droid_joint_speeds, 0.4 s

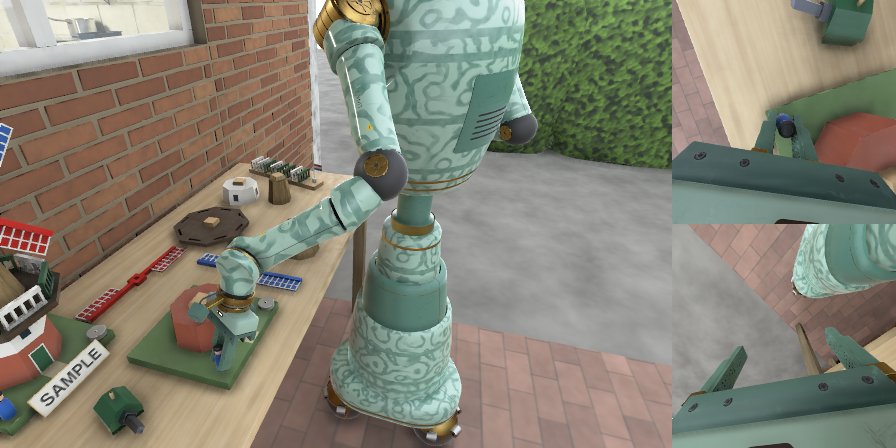R joints -37 -3 20 133 150 118 123, 133 -320 887, -1 0 -100, 0 100 0, 110. L joints -45 16 46 83 44 -54 -117, -40 639 801, 0 38 -93, 100 2 0, 20. Torso joints 476. Base. Camera -561 805 1402, 64 -57 -51, -67 -74 -1

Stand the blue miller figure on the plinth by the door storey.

[0.00, 0.00, 0.00, 0.00, 0.00, 0.00, 0.00, 0.00, 0.05, 0.02, -0.04, -0.10, -0.04, 0.07, -0.03, 1.00, 0.000, 0.000, 0.000, 0.000]
